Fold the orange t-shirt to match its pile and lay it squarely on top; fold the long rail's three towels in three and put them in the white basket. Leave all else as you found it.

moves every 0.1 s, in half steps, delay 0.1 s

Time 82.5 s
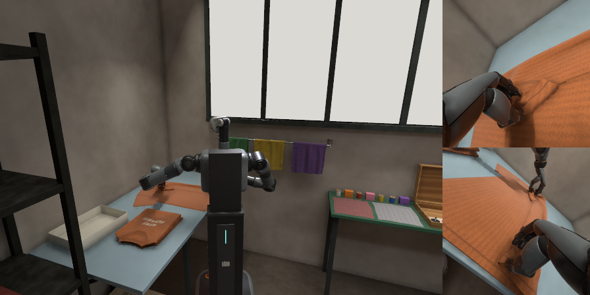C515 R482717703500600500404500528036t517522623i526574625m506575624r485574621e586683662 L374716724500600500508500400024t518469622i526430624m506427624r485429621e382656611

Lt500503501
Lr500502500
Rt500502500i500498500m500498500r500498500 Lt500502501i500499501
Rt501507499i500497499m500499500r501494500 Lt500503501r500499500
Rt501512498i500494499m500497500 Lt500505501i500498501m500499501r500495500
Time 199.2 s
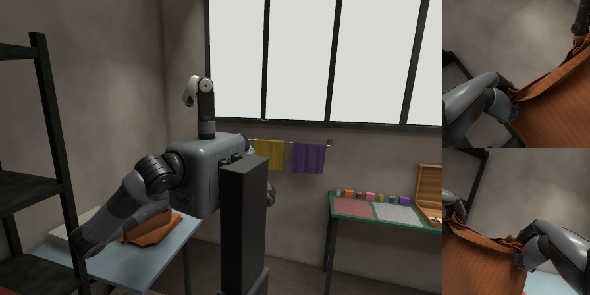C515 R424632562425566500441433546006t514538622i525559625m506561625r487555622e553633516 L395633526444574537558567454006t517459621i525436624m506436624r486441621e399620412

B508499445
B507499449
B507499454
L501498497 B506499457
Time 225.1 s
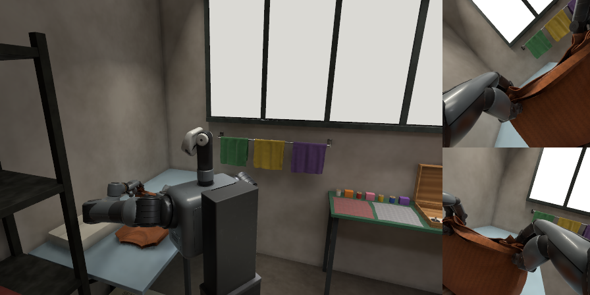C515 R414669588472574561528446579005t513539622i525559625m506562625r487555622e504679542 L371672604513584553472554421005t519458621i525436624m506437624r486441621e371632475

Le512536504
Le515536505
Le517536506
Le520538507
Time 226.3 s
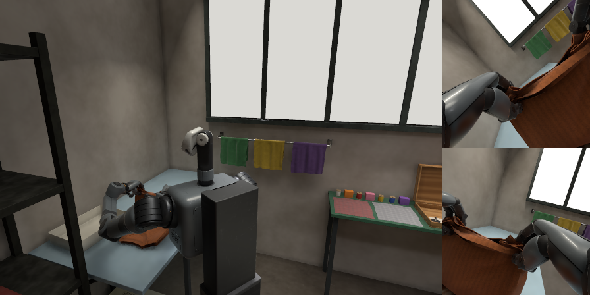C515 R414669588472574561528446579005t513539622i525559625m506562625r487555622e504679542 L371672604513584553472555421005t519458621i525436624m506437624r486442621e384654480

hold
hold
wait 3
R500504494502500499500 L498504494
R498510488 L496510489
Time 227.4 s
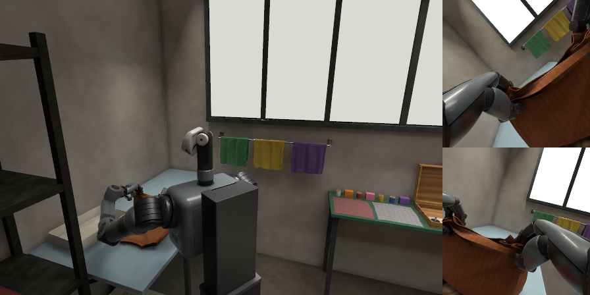C515 R412672584472574562528445579005t513539622i525559625m506562625r487555622e504680540 L369675599513583554472555422005t519458621i525436624m506437624r486442621e384657476

R493524471502500499500 L491524471
R493524471 L489524472502500499500
R491524471502500499500 L491524471
R490524469 L491524471
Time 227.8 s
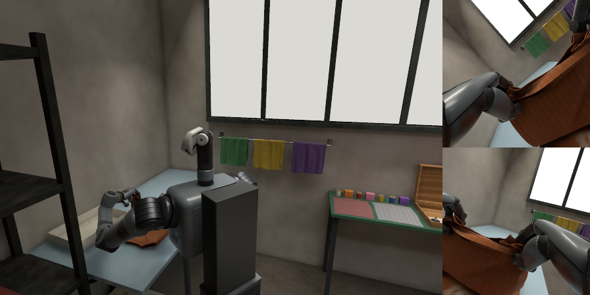C515 R410679577473573563527443578005t513539622i525559625m506562625r487555622e503681536 L367681592514582555472557423005t519458621i525436624m506437624r486442621e384662469

R491524471502502499500 L489522472502500499500
R491524471 L491524471
R493524471502500499500 L491524471502502499500
R493524471 L492522473
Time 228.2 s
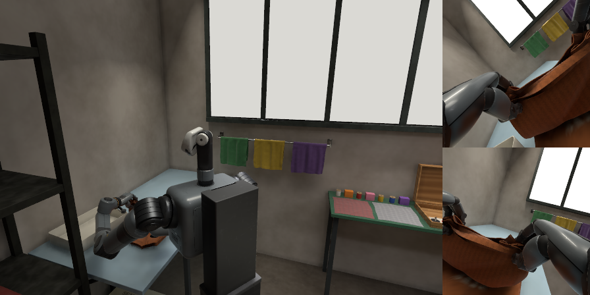C515 R408683572474572564528442577005t513539622i525559625m506562625r487555622e501681533 L365686587514582556472558423005t519458621i525436624m506437624r486442621e385664465

R492522473502500499500 L493522475502500499500
R493520477 L491518478
R495514481 L493516481e509512490
R497510486 L495512487
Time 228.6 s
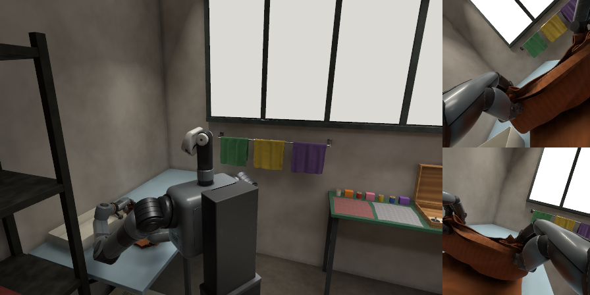C515 R406688566474572565527441576005t513539622i525559625m506562625r487555622e500682530 L363690581515581557472559424005t519458621i525436624m506437624r486442621e386667461

R499506492 L500506494
hold
hold
hold
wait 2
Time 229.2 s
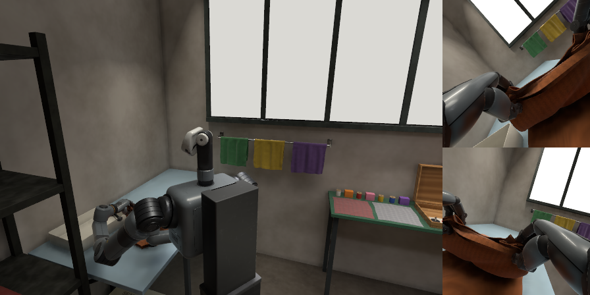C515 R406689565474572565527441576005t513539622i525559625m506562625r487555622e499682529 L363691580515581557472559424005t519458621i525436624m506437624r486442621e387669460

R500504496 L499504496
R499510492503500501500e500498504 L496508491502500499500
R497514486e496496506 L497514486
R496516484e495496504 L496518484
R495520482e492496507 L495520482
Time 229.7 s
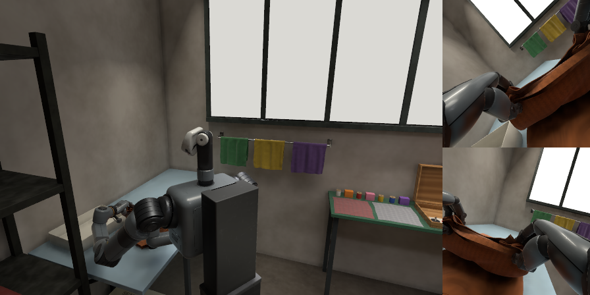C515 R406691563474571566528440575005t513539622i525559625m506562625r487555622e499682529 L362693578515580557472559424005t519458621i525436624m506437624r486442621e388670459

R495522481502500499500e489492511 L495520481502500499500
R496522478e489490511 L494522479
R496522478e488490509 L494524479
R497522480e488492507 L494524479502500499500
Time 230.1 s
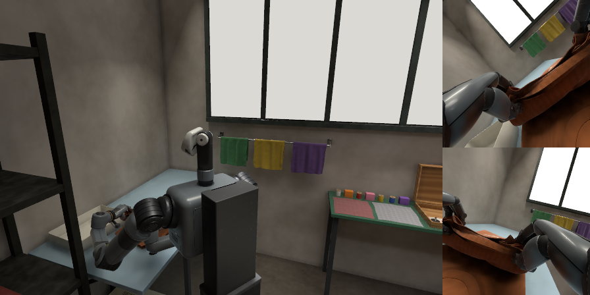C515 R404696559474570566527440575005t513539622i525559625m506562625r487555622e496680531 L361698574515580558473560425005t519458621i525436624m506437624r486442621e389672456

R495522481502498499500e487492505 L495522481
R494522479e484490504 L495522481
R496522478e484490502 L495522481
R497520480e484492498 L495520481501500497500
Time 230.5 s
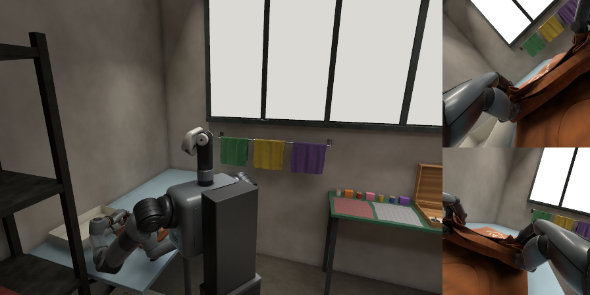C515 R403701555473569567527439574005t513539622i525559625m506562625r487555622e493678532 L360703570515579559473561425005t519458621i525436624m506437624r486442621e391673454

R496518484e487494494 L495518482
R497514486500500500500e490496495 L497516486
R498510488e490496497 L498512490
R500506494e494498500 L498506494
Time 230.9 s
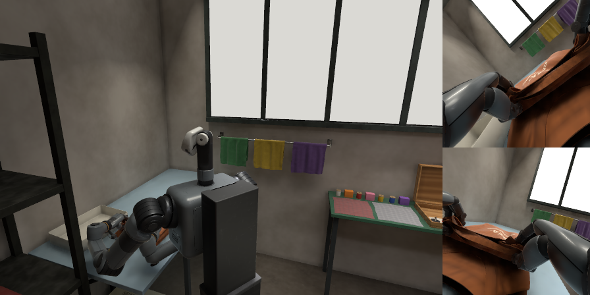C515 R402705551473569567527438574006t513538622i525559624m506562625r487555622e490677532 L359707566516579560474562426005t519458621i525435624m506437624r486442621e392675452

R501504497499500498500
hold
R500500500
hold
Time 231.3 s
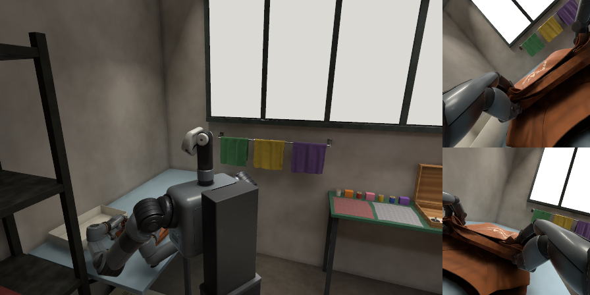C515 R402706550474569567526438574006t513538622i525559624m506563625r487555622e490676532 L359708566516579560474562426005t519458622i525435624m506437624r486442621e392675452

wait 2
R499498498 L500498500
R499494498t505517494i499488496m500492497r500500499e494496507 L500496500501500502500t500487494i499512496m500505498r500499500
R499492498498502501500t504502499i500499498m500499498r499507500e494492511 L500494500t499503500i500503499m500499500r499493500
R499494498t504495501i500502500m500499499r499507499e494492511 L500492500t498510502i500501500r499494500
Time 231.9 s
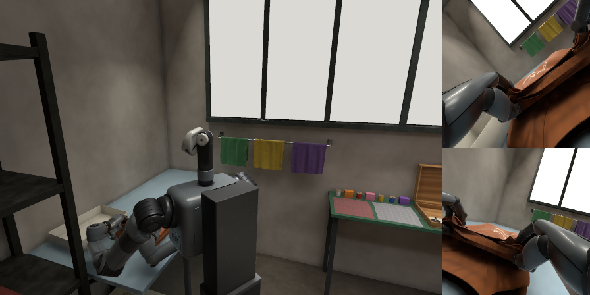C515 R402705550474569567526438574006t513538622i525559625m506563625r487556621e489676533 L359707566516579560473562426006t519458622i525435624m506437624r486441621e392675452

R499494498498500501500t503487501i501509500m500505499r499509499e495492510 L500492500t498518502i501494500m500493500r499490500
R500492500t502491502i500504501m500501500r500504500e497492510 L501494497498500501500t498513501i500498500m500498500r500498500
R499492498498500501500t501488501i501509500m500507500r499508500 L501492497t499515500i501493500m500494500r499494500
R499492498t500496500i500503500m500502500r500504500 L499492498498500501500t500504500i500499500m500499500r500498500
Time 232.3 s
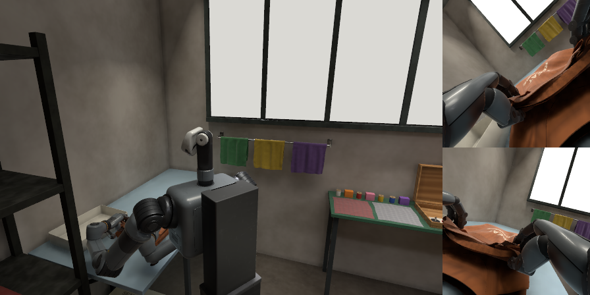C515 R402704550474570567527439575023t517527624i525566625m506566624r486564621e488674535 L359706565515579559473561425026t517475624i525432624m506432624r486433621e392675451

R499492498498500501500t500494500i501507500m500507500r499508500 L499492498t500505500i501494500m500493500r499493500
R499492498t499500500i500501500m500501500r500502500 L499494498t501500500i500497500m500497500r500497500
R500492494496500501500t500495500i501506500m500506500r499507500e502504493 L498494494496500501500t500506500i501492500m500492500r499492500
R498490490494500502500t500499500i500501500m500502500r500502500e502506489 L498490490494500502500t500502500i500498500m500498500r500498500
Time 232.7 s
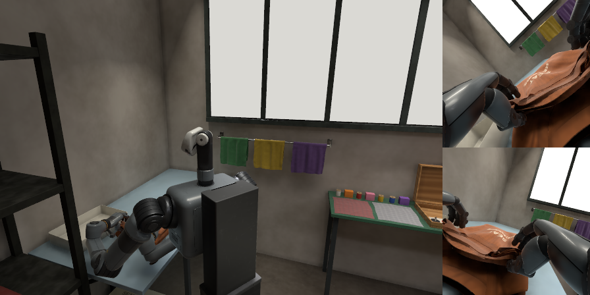C515 R402702549474571566527440575033t517522624i526571625m506571625r485571621e488674535 L358704565515580558473560425036t517480624i526427624m506427624r485427621e391674450

R497488486493500503500t500494500i501507500m500507500r499507500e500506489 L497486486493500503500t500507500i501494500m500493500r499493500
R494482483493500503500t500499500i500501500m500501500r500501500e499506487 L494482485491500504500t500502500i500498500m500498500r500498500
R494476485489500504500t500494500i501506500m500506500r499506500e500506489 L494476485489500504500t500507500i501493500m500493500r499493500
R496472489487500505500t500490500i501510500m500510500r499510500e503504490 L497470486486500503500t500510500i501489500m500490500r499489500
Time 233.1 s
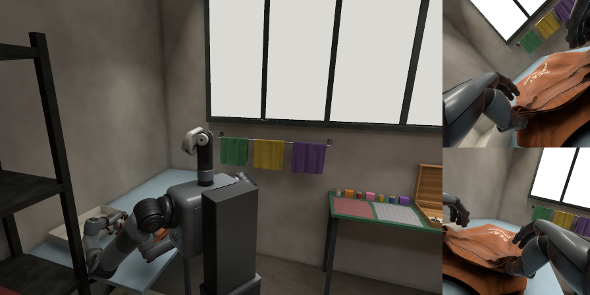C515 R400699546472574561528446579042t517518624i526576625m506576625r485576621e488675533 L357701562513584553472554421047t517485624i526422624m506421625r485421621e388672447

R497468493487500505500t500486500i501513500m500514500r499514500e503504492 L487462488487500505500t500511500i501489500m500489500r499489500
R497508499504500499500i501510500r499510500e499498503 L505506496499502498500m500493500 B500500500
R499524503 L503508497
R499512503506500498500
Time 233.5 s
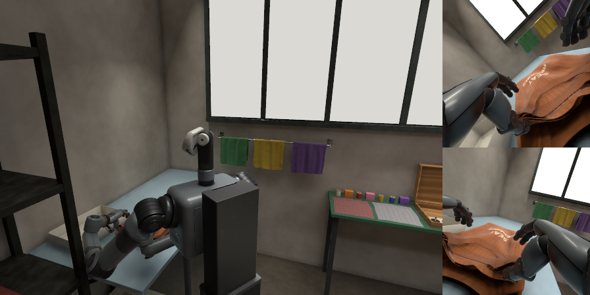C515 R401698546471576559529448581068t517505624i527589625m506589625r484589621e489676532 L359700562513585551470552420069t517496624i527410624m506410625r484410621e387671446

hold
hold
hold
Le519518510
Le532528522
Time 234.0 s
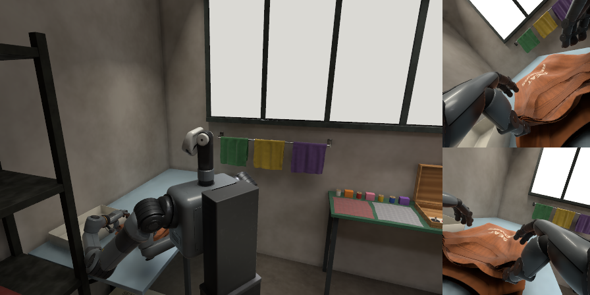C515 R401698546471575559529448580070t517504624i527590625m506590625r484590621e489676532 L359701562513585551470552420070t517497624i528410624m506410625r484410621e387671446

L503502501e536528527
Le534524528
Le534522528
Le528514523
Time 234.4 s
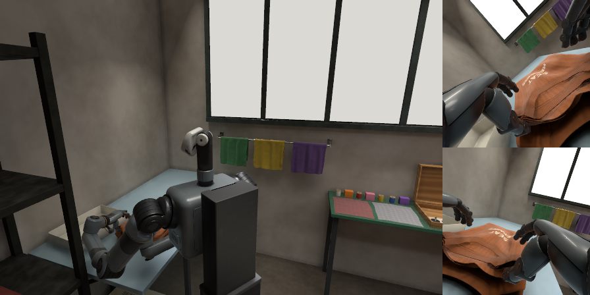C515 R400698545471575559529448580070t517504624i527590625m506590625r484590621e488676532 L359701561513585551471553420070t517497624i528410624m506410625r484410621e394677451

L500500500
hold
hold
hold
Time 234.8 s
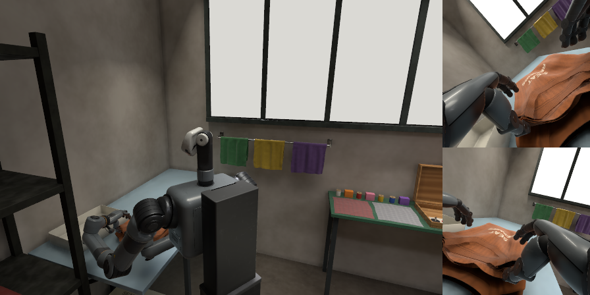C515 R400698546471575559529448580070t517504624i527590625m506590625r484590621e489676532 L359701561513585551471552420070t517497624i528410624m506410625r484410621e397678454

R500498500500498500500 L502498499501496502500t500502500i500498500m500498500r500498500
R502498499497496499500t500499500i500501500m500501500r500501500 L503498501501494502500m500497500
R504496499497494499500e504498516 L504500500501492504500t500505500i500495500m500494500r500495500
R506494498497494499500t500498500i500502500m500502500r500502500e505496519 L504500500500488506500t500502500i500498500m500498500r500498500
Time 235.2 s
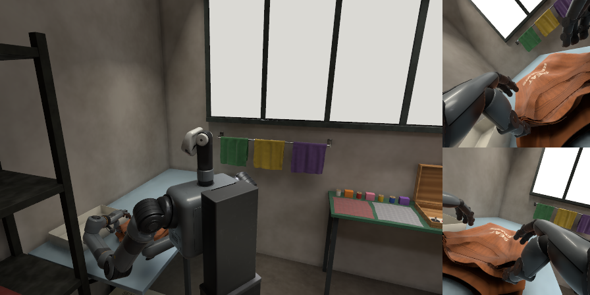C515 R401698545470576558527449581071t517503624i528590625m506591625r484590621e489676533 L359700562511585552472552419074t517498624i528408624m506408625r483408621e398679453

R507492495497492499500 L506498500500486506500t500506500i501493500m500494500r499493500
R509492495497492497500r500502500 L506496500500486506500t500502500i500498500m500498500r500497500
R511490496497492497500i500501500 L506498500500484506500t500507500i501493500m500493500r499493500
R512486498497490497500 L506498498501484508500t500502500i500498500m500497500r500498500
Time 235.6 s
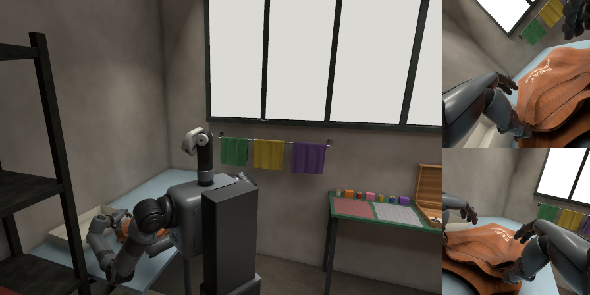C515 R402696544468578554521450584074t516501624i528592625m506592625r483592621e492676537 L360700562499585552480551416086t516504624i528402625m506402625r483402621e402682448

R512484498497490497500 L506498498501486508500t501506499i500496500m500493500r499493500
R512484498495490498500 L506498500500484506500t501502500i500498500m500497500r500497500
R514482497495488498500 L506498500500484506500t500505499i501495499m500495500r500495500
R518480495494488496500 L507498497500486506500t500501500i500498500m500499500r500499500
